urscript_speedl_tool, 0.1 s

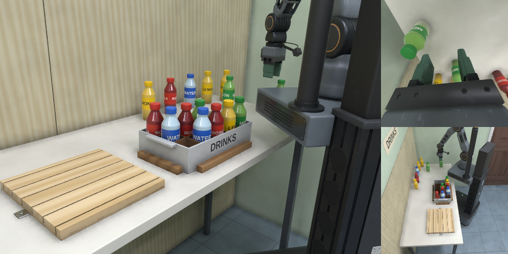R 323 211 1264, 0 100 0, -65 0 -76, 48. Base. Camera 388, 1 33 94, 100 -4 0

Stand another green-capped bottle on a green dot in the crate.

speedl(in_tool([0.031, -0.202, 0.017, 0.00, 0.00, 0.00]), a=5)
rq_move(125)
set_base([0.000, 0.000, 0.00])
